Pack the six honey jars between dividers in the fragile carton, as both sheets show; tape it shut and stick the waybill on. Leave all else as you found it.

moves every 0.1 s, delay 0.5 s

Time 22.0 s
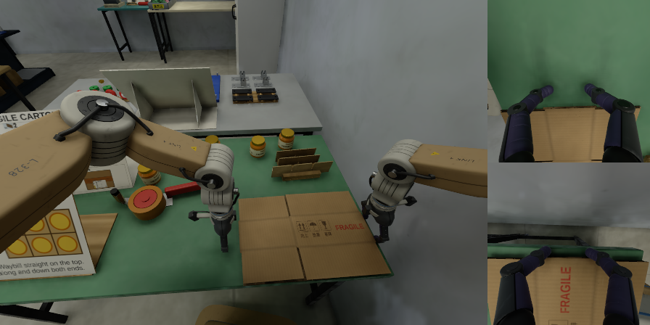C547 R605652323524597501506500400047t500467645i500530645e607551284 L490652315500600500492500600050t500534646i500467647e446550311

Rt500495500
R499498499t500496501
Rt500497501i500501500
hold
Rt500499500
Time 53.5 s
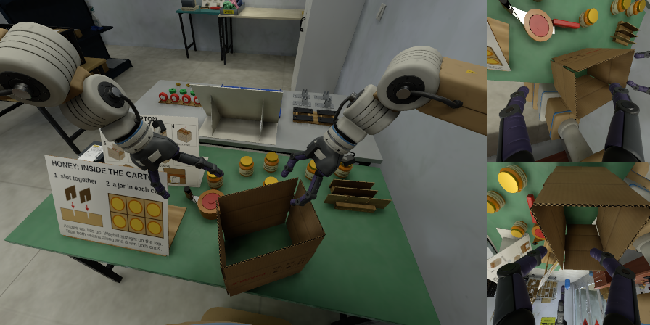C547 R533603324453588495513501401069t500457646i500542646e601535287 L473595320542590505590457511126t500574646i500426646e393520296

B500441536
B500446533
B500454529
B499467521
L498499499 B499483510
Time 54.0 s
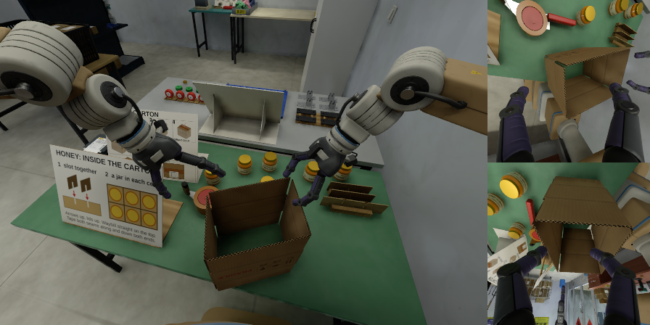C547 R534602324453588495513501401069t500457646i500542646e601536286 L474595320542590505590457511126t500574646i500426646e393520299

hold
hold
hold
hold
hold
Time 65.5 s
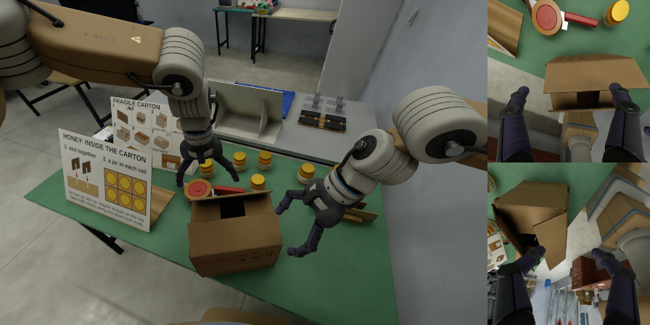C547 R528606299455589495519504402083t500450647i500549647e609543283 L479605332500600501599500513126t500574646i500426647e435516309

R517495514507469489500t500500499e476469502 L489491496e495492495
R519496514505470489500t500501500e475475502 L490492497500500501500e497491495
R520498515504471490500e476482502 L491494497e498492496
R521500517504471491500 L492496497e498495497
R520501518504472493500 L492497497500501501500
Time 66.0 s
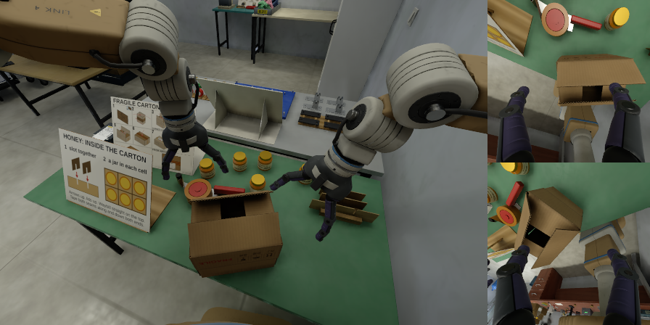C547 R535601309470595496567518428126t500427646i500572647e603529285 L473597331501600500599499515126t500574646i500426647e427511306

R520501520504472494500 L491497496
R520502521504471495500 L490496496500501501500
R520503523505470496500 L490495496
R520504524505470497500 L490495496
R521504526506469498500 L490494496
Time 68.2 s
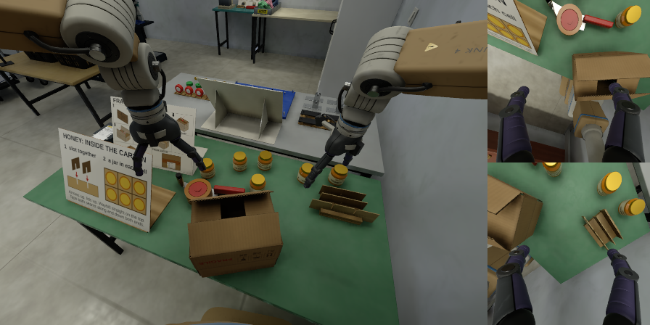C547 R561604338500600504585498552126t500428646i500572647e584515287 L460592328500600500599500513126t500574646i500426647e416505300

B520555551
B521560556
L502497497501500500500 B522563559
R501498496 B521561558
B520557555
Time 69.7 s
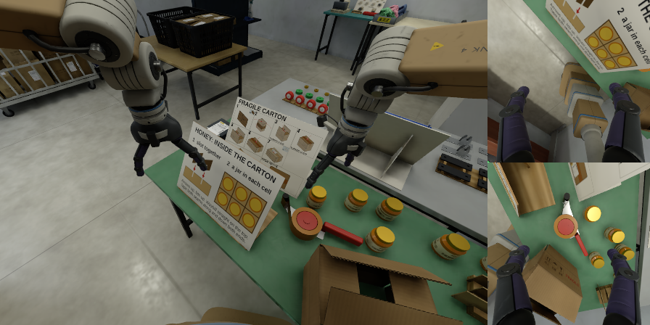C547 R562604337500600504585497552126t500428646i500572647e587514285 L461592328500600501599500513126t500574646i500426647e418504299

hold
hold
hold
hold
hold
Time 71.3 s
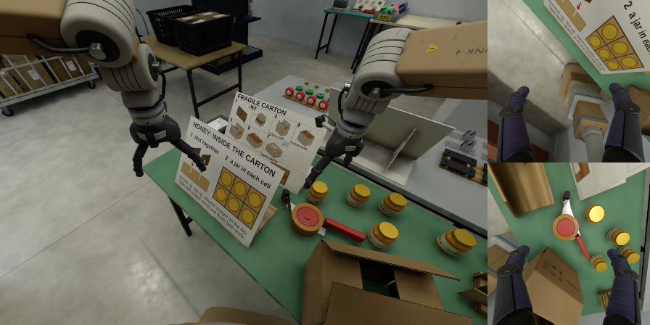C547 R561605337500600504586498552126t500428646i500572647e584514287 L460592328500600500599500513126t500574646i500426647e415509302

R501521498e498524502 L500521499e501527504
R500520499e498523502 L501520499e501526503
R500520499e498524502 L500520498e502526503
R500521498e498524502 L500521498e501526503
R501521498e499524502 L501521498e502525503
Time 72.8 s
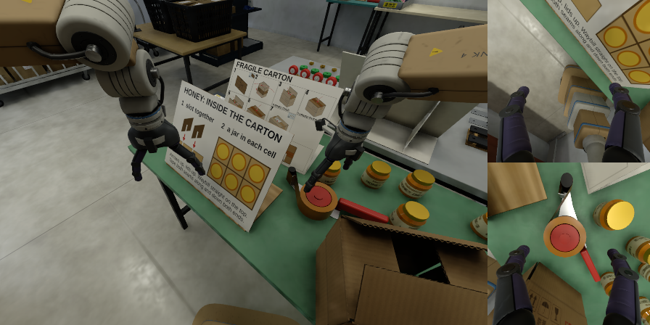C547 R561605335500600504585498552126t500428646i500572647e585514285 L460593326500600500599500513126t500574646i500426647e413514303

hold
R499507497498500500500
R497517494496500500500
R497516494 L500499499
hold
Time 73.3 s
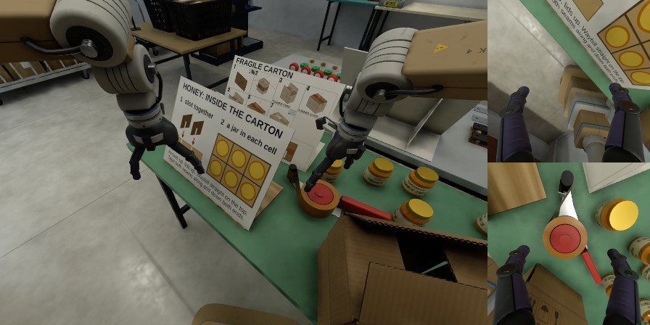C547 R560604335500600504585498552126t500428646i500572647e585513285 L460592326500600501599500513126t500574646i500426647e413513303

hold
R501499498
hold
hold
hold
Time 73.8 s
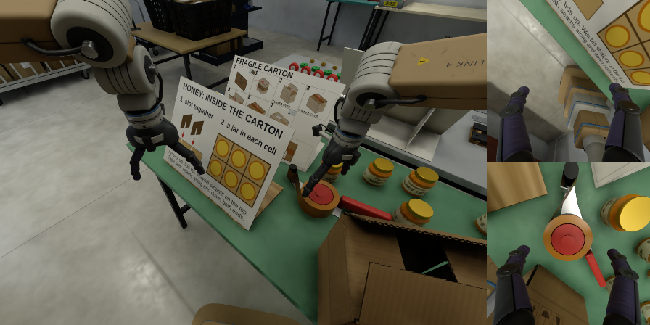C547 R560609333500600500585499552126t500428646i500572647e583516286 L460592325500600501599500513126t500574646i500426647e413513303

hold
hold
R500499499
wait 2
R500513498499500500500
R500527498
R500535498
R500533499500500501500
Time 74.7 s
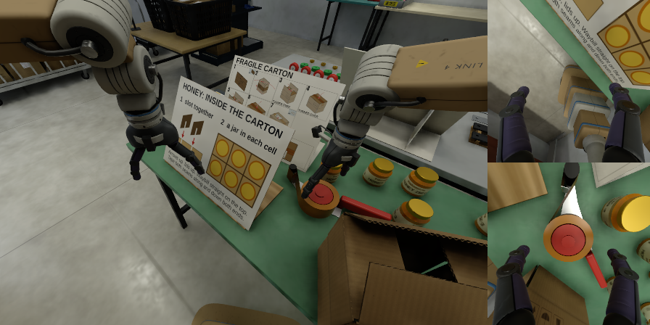C547 R559610333500600501585499552126t500428646i500572647e584517287 L460592326500600501599500513126t500574646i500426647e413513303

R500528498
R500520498
R501509498501500500500
hold
hold
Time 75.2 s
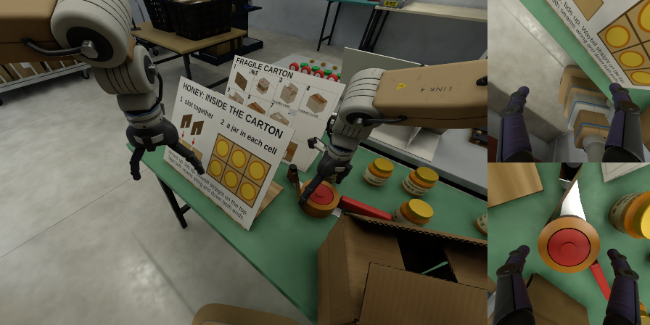C547 R559619333500600499585500552126t500428646i500572647e582523289 L460592326500600501599500513126t500574646i500426647e413513303

Rt500505500i500495500
hold
Ri500496500
Rt500503500i500496500
Rt500503500i500496500
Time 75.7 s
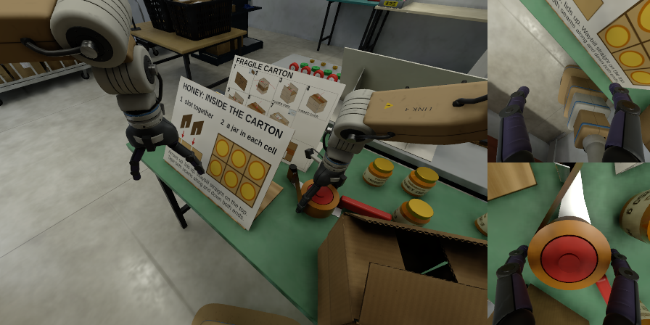C547 R559628333500600499585501552126t500428646i500572647e582529290 L460592325500600501599500513126t500574646i500426647e413513303

Ri500496500
Rt500503500i500496500
Rt500503500i500496500
Rt500503500i500496500
Rt500503500i500496500
R500499498t500503500i500501500
Rt500503500
Rt500499500i500498500
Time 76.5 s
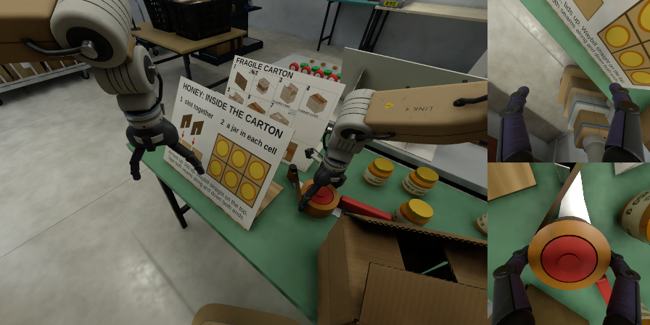C547 R559628333500600499585501552108t500437646i500562647e582529290 L460592326500600501599500513126t500574646i500426647e413513303

Rt500508501i500483501
Rt500519501i500467500
Rt500527500i500458497
R500497499
R500489499t500527499i500458496
R501478499
R501464498
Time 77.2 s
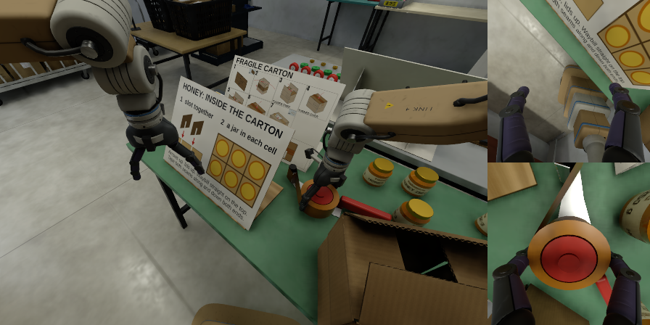C547 R559628333500600499585501552100t500441646i500558647e582529290 L460592325500600501599500513126t500574646i500426647e413513303

R501453498
R500448499
R500451499
R500469499
R500487498
R501497498
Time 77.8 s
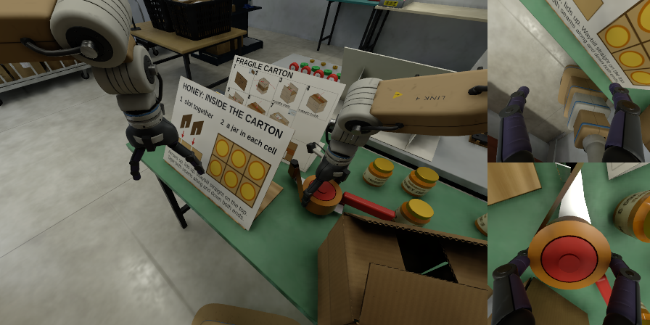C547 R559621333500600500585501552099t500443646i500558647e583524289 L460592325500600501599500513126t500574646i500426647e413513302

hold
hold
hold
R502476513506510503500
R504454527512521506500
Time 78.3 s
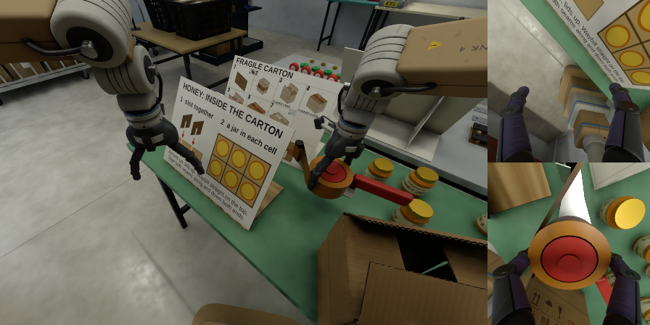C547 R559603333499600500585501552099t500443646i500558647e583513285 L460592326500600501599500513126t500574646i500426647e413513303

R506441532515526509500
R506440530515526511500
R505440526513525512500
R504439524512525514500
R502438521512525516500
R502438518511524518500
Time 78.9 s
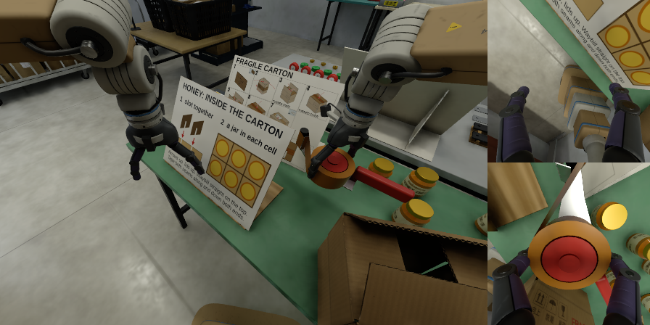C547 R560595339496600507592501540099t500443646i500558647e585510283 L460592325500600501599500513126t500574646i500426647e413513302

R501439515509523520500
R501439513508523523500
R499442510507522525500
R498446508505521527500
R497454507502519527500
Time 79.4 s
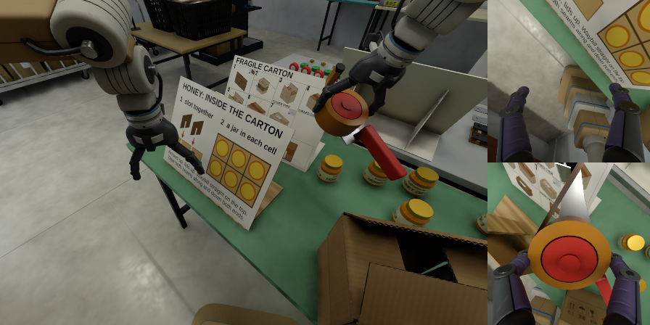C547 R561564354483592535598520496099t500443646i500558647e593501276 L460592325500600501599500513126t500574646i500426647e413513303

R496460507500517528500
R495467508498515529500
R495472508496514531500
R493479509493512530500
R493485510491512531500
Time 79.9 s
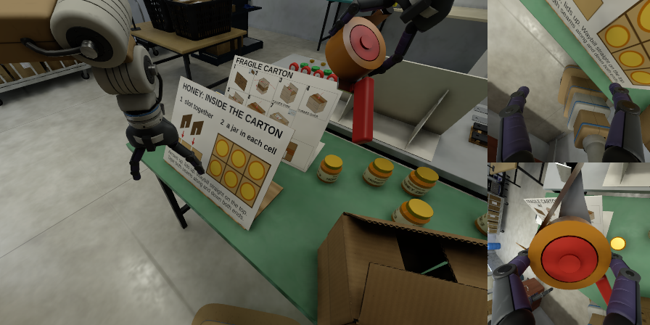C547 R560534362466575557572559465099t500443646i500559647e600497271 L460592325500600501599500513126t500574646i500426647e413513303

R492493511490511530500
R493498512489510530500
R494503514488509530500
R494506515487508530500
R495509515486508529500
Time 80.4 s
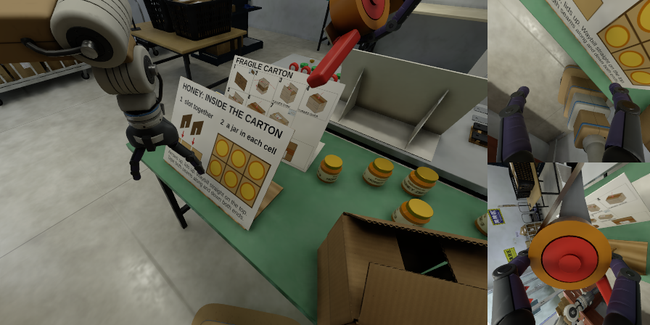C547 R557518367448556564521581446099t500443646i500559647e603501272 L460592326500600501599500513126t500574646i500426647e413513303

R496511515486509529500
R498512515486508529500
R500514515485508529500
R501513514485508529500
R502513514486508529500
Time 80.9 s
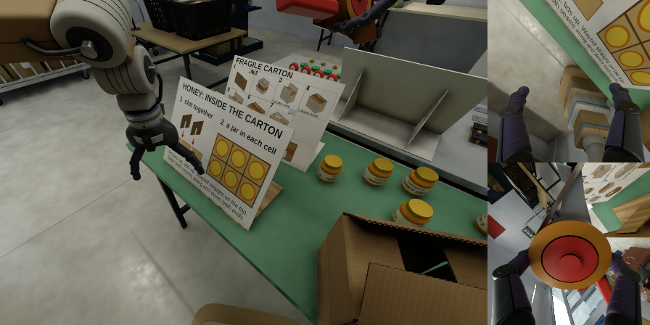C547 R554517375434539565469565430099t500443646i500559647e604512278 L460592325500600501599500513126t500574646i500426647e413513303

R505513514486508529500
R508512514486508529500
R510511513486508530500
R510509512487508528500
R507505506492505518500
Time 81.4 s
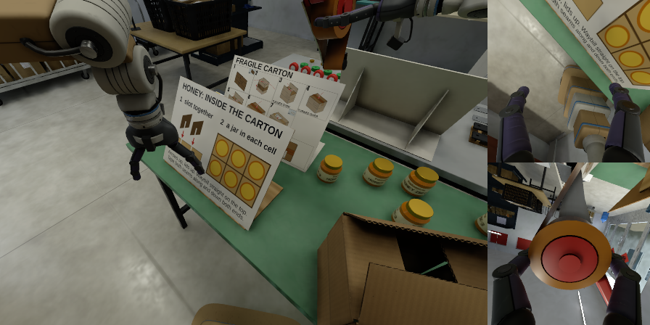C547 R553524384429520567435518426099t500443646i500559647e604527283 L460592325500600501599500513126t500574646i500426647e413513302

hold
hold
hold
hold
hold
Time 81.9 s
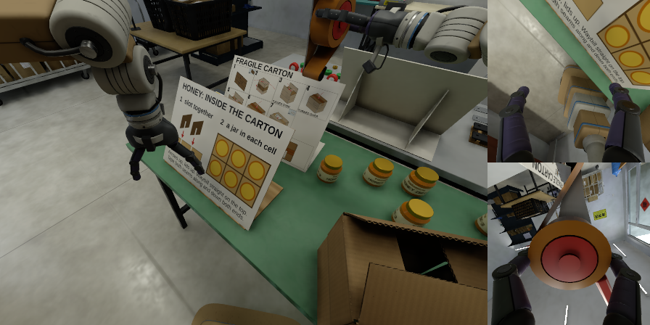C547 R557530393433502574430464438099t500443646i500559647e602541285 L460592325500600501599500513126t500574646i500426647e413513302

R498498496
R497497495
hold
hold
hold
B499500498
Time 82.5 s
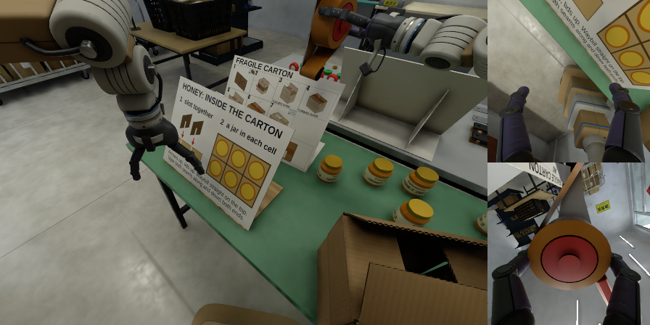C547 R558531394434500575432458440099t500443646i500558647e602543286 L460592325500600501599500513126t500574646i500426647e413513302

B498502492
B495504482
B491505472
B488507462
B485509453
B483511443
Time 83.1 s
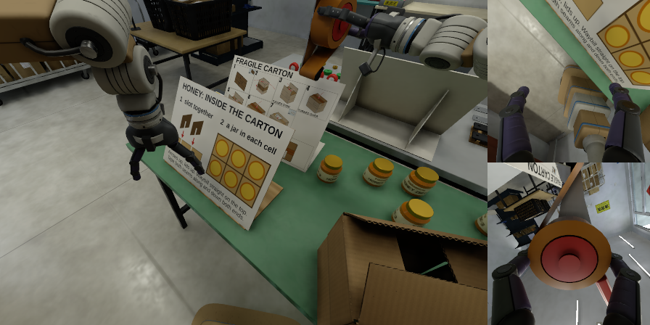C547 R557531394434500575432458440099t500443646i500558647e603543285 L460592325500600501599500513126t500574646i500426647e413513302

B481512436
B478514429
B477515425
B476516419
B476516418
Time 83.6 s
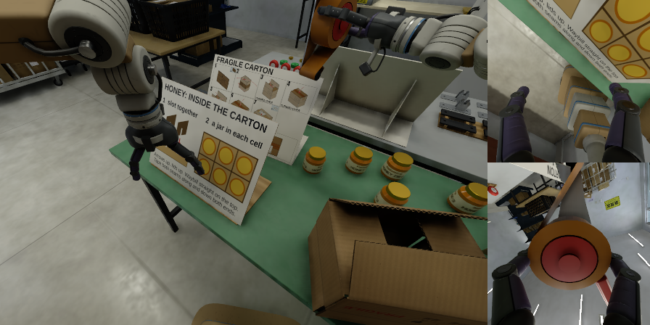C547 R557531393434500575432458440099t500443646i500558647e603544285 L459592325500600501599500513126t500574646i500426647e412513302

B474517415
B474517416
B475517417
B476516418
B477515424
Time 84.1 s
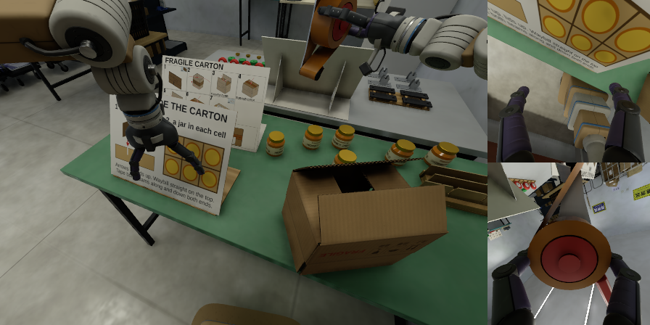C547 R557531393434500575432458440099t500443646i500558647e603543285 L459592325499600501599500513126t500574646i500426647e412513303

B478514429
B480513435
B483511442
B485509452
B487508460
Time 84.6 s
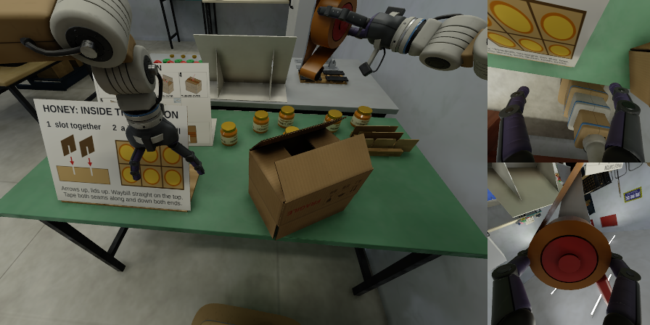C547 R557531394434500575432458440099t500443646i500558647e603543286 L460592325499600501599500513126t500574646i500426647e413513303

B491506470
B494504480
B497502490
hold
hold
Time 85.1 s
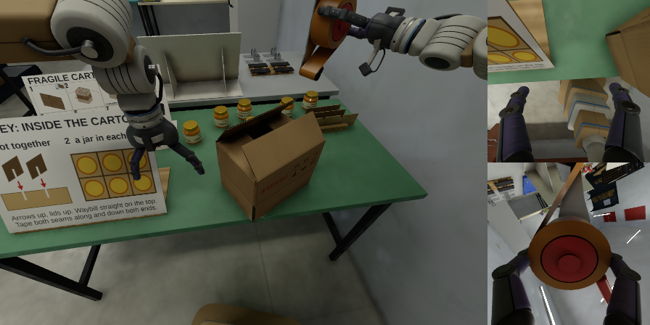C547 R558531394434500575432458440099t500443646i500558647e602543286 L460592326499600500599500513126t500574646i500426647e413513303

hold
hold
R499499498500500502500 L498496495498487497500t500497500i500504500e496494496
R499500500499501503500 L497494493497474494500t500487500i500512500e489488490
R498502500499501503500 L497491492496468493500i500512500e486485487
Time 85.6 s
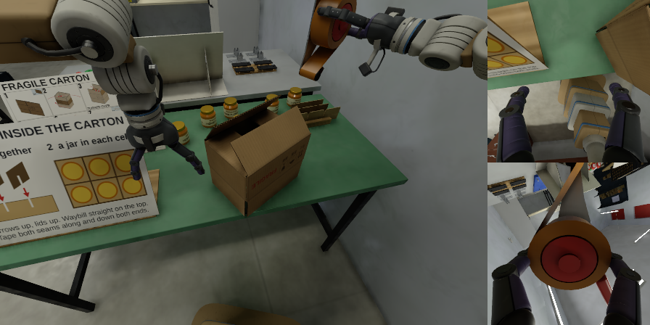C547 R557531394434500575432458440099t500443646i500558647e602543286 L460592326499600501599500513126t500574646i500426647e413513303

R498502500499501503500 L498489492495468493500t500489500i500511500e486487487
R499502501499501503500 L501486493495469492500t500493500i500511500e484494489
R500502502499501502500 L503483494495469491500t500495500i500511500e482501491
R500503502499502501500 L505480495496469490500t500495500i500511500e481503491
R501503502499502500500 L507476497497468490500t500494500i500510500
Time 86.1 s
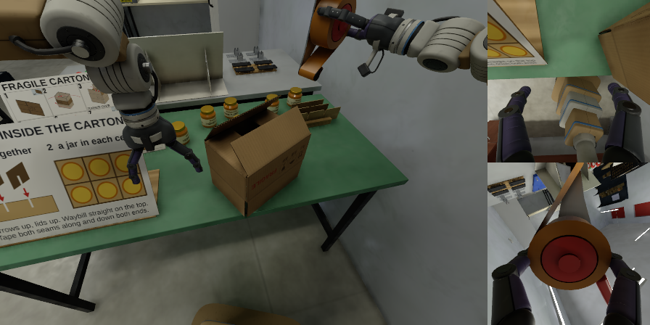C547 R557531394434499576432457441099t500443646i500558647e602544286 L459591324503600499595497530122t500570646i500431647e410511300

R502504502499503499500 L510471500499469489500t500493500i500504500
R504505503499503499500 L514466502501470487500t500492500i500504500
R505505503500504497500 L519462506504472486500t500501500i500502500
R506505504501504496500 L523458510506473484500t500498500i500512499
R507507503501504495500 L529458515509474482500i500501500
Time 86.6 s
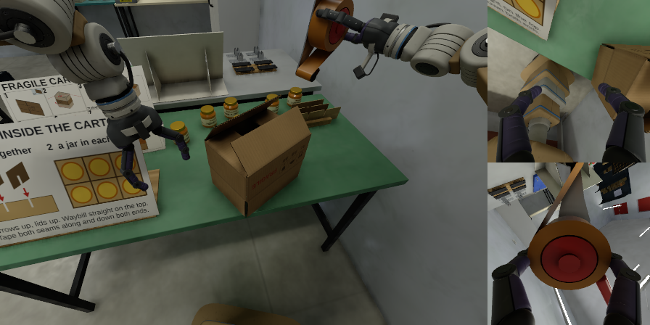C547 R557533396436498577433453443099t500443646i500558647e600545286 L460584321520598497563489577090t500556646i500449647e401508294

R506508501502504495500 L534460519510474481500t500495500
R504510498502502496500 L539468521507475479500t500496500
R502513495502499498500 L542480522504476478500
R497516491502497500500 L541497523499476477500
R492517488501495501500 L538513521494477478500
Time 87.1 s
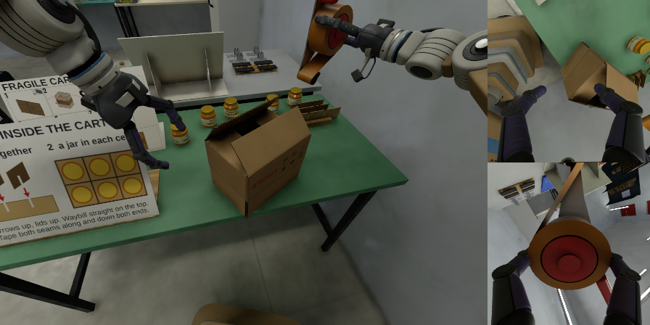C547 R560537400440501580428455447099t500443646i500558647e599544287 L469566325539591517513477596076t500550646i500457647e393507288

R488518484500492503500 L533528519489477479500
R487517482499491504500 L527535515487479482500
R491511487 L516526508490486488500
hold
R498497496 L500501499
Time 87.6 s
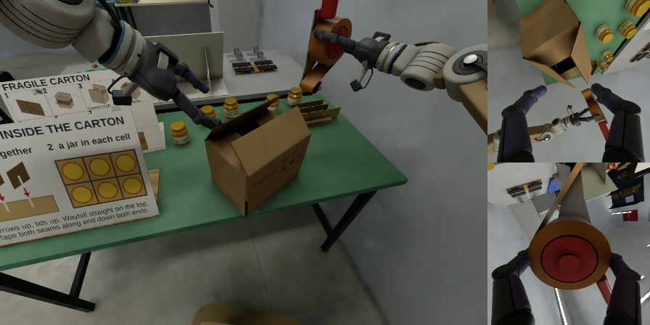C547 R561544400442502581425461447099t500443646i500558647e600549286 L489553337554571546461474588072t500545646i500456647e399507292

L499500498
hold
hold
hold
hold
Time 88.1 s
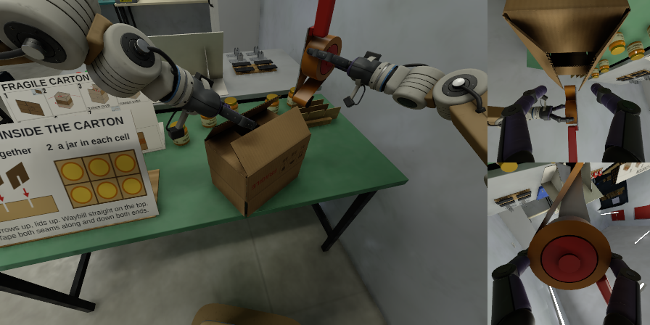C547 R556552395434500575432458440099t500443646i500558647e601555284 L500565344557565551433501575072t500545646i500456647e406515301

hold
R500498496
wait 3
R497509496 L500512499
R496520495 L501526500e502514506
R495527495 L502533500
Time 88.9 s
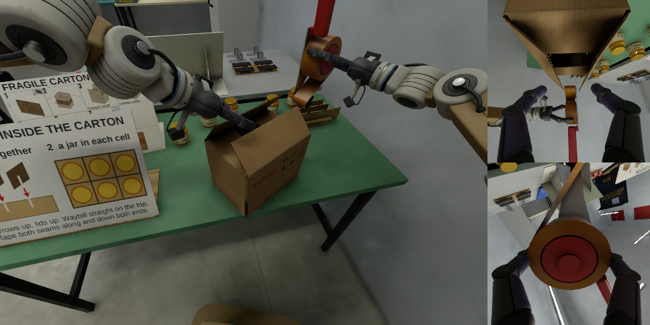C547 R556552395434500575432458440099t500443646i500558647e602555284 L500565344557564551434500575072t500545646i500456647e406516301

R495526495 L502532500
R495527494 L501531498
R495526494 L500528498
R494524493 L499524499i500501500
R493521493 L499520499500500501500
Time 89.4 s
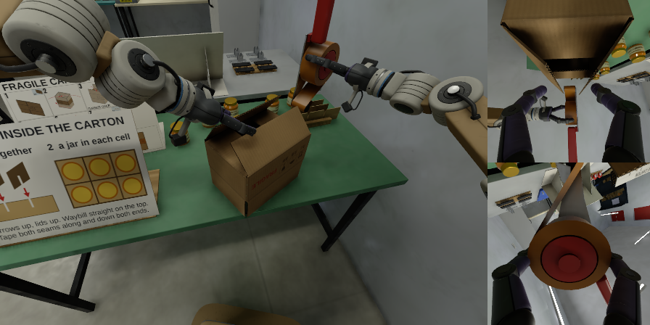C547 R556556394434500575432458440099t500443646i500558647e602558284 L500570345557565551433500575072t500545646i500456647e406518302

R491513491 L499514499
R489505490
R488500488 Lt500502500
R488499488500499501500
R492497492 Lt500503500
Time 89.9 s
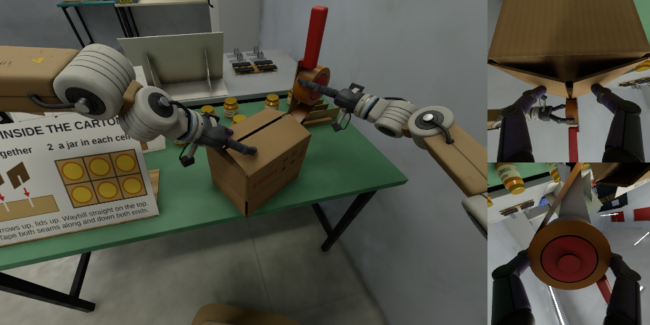C547 R554571392434500575432458440099t500443646i500558647e600566282 L501584345558564551434500575071t500544646i500456646e407527305

R494496495 Li500498501
R495488496i500462497
R496480497
R496475497 Lt500503500i500497501
R496476497
